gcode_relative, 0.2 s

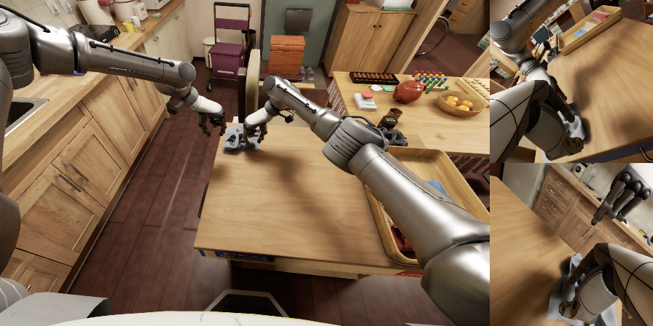R 736 11 45, -1 3 -100, -20 98 3, 19, tips 15 26 135, 16 75 136, 7 47 80, -11 43 72. L 678 155 133, 0 0 -100, -18 98 0, 16, tips 15 -28 135, 16 -74 136, 7 -47 80, -11 -43 72. Base. Camera 134 7 637, 63 4 -78, 7 -100 0

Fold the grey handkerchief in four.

T1 G91 G1 X1.5 Y1.7 Z-6.6 A0.1 B0.0 C0.4 S18.8
T2 G91 G1 X0.0 Y0.0 Z0.0 A0.0 B0.0 C0.0 S16.7
